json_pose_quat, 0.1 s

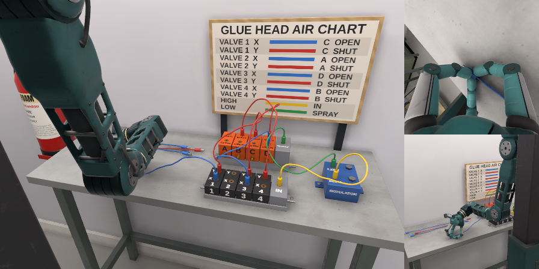R 355 245 4, -13 46 -88, 24 -85 -48, 9, tips 0 -9 132, 11 7 136, -13 8 135. Base. Camera -189 -326 534, 80 35 -48, 37 -93 -5
{"arm": {"position": [0.355, 0.245, 0.004], "rotation": [0.244, -0.961, -0.131, 0.032], "gripper": 0.009, "thumb": [0.000, -0.009, 0.132], "index": [0.011, 0.007, 0.136], "middle": [-0.013, 0.008, 0.135]}, "base": [0.000, 0.000, 0.000]}

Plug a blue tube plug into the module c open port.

{"arm": {"position": [0.355, 0.244, 0.008], "rotation": [0.243, -0.961, -0.131, 0.032], "gripper": 0.000, "thumb": [0.000, -0.007, 0.132], "index": [0.003, 0.001, 0.129], "middle": [-0.004, 0.002, 0.129]}}
